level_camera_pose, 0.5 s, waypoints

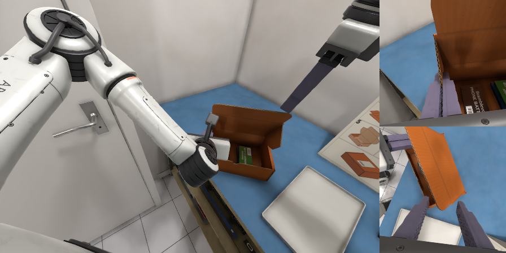R 258 183 301, -11 98 17, 70 -4 71, 54. L 70 361 368, 21 48 85, 97 -1 -23, 2. Base. Camera 1333, 0 67 75, 100 0 0
R565546325489598517570496571054 L517590342521548585597499477002 B500500500

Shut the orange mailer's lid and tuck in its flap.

R550548340499600500529500596054 L517590342520549585597498477000
